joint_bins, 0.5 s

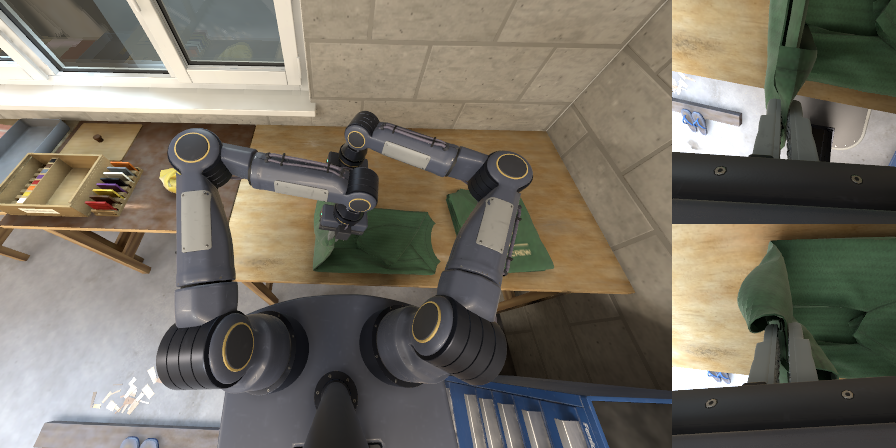R joints 25 74 74 90 -78 79 -114, 508 -27 972, 2 25 -97, -7 -97 -25, 7. L joints 1 73 66 108 -74 97 96, 337 -7 972, 2 26 -97, -7 -96 -26, 5. Torso joints 587. Base. Head -2 61. Camera 40 -1 1583, 48 -2 -88, -4 -100 0

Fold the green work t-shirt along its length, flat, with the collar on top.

127 128 128 127 128 128 128 17 129 128 128 129 128 128 128 0 128 120 28 128 128 128
